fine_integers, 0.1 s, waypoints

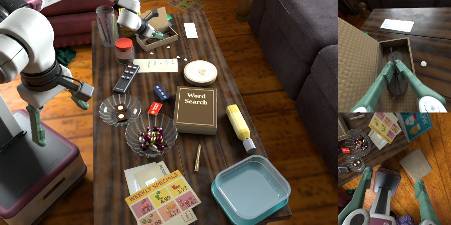R 528 3 853, 0 0 -100, 0 -100 0, 100. L 215 739 498, 20 70 -69, 96 -28 0, 2. Camera 937 -193 1350, -37 53 -76, 81 58 0
52759,310,85308,31413,15,-1,10000,21513,73929,49786,-20103,-15156,-8670,208

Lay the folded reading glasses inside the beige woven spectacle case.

52752,265,85306,31415,1,0,10000,21545,73902,49608,-20124,-15144,-8632,0
